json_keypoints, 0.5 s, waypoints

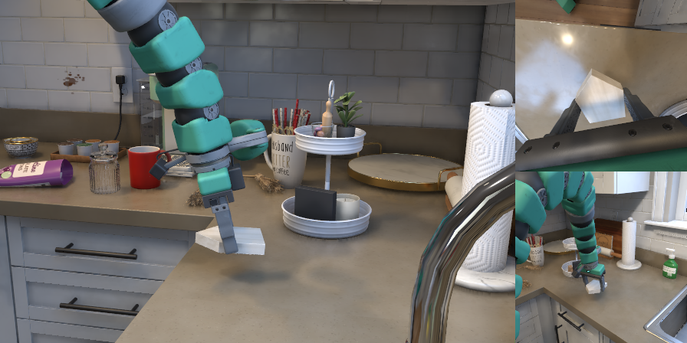R 578 -175 75, 20 -11 -97, 47 88 0, 73. Camera 108 -942 424, 55 80 -26, 83 -56 1
{"arm": {"points": [553.6, -161.8, 191.5, 555.7, -215.7, 74.8, 599.6, -134.1, 74.6]}}

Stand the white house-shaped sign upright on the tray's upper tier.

{"arm": {"points": [571.6, -146.8, 222.5, 575.8, -188.4, 102.6, 574.8, -105.5, 102.4]}}
